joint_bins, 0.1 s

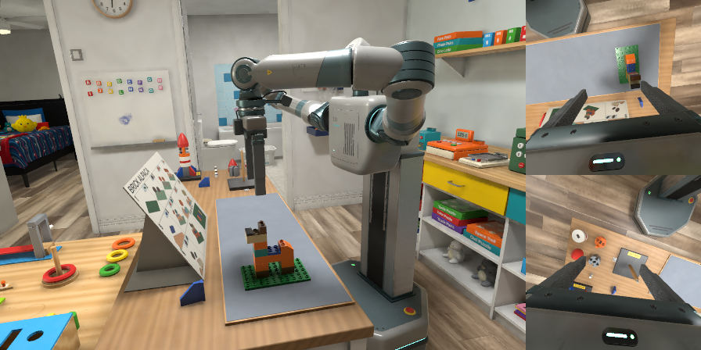R joints 151 81 -114 121 -62 116 -135, 363 -470 1050, 0 0 -100, 0 100 0, 128. L joints 125 47 -117 90 113 -90 27, 625 355 995, 0 0 -100, 17 99 0, 128. Torso joints 558. Base. Camera 858 1078 1224, -32 -91 -27, -94 34 -5

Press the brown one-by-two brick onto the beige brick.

done
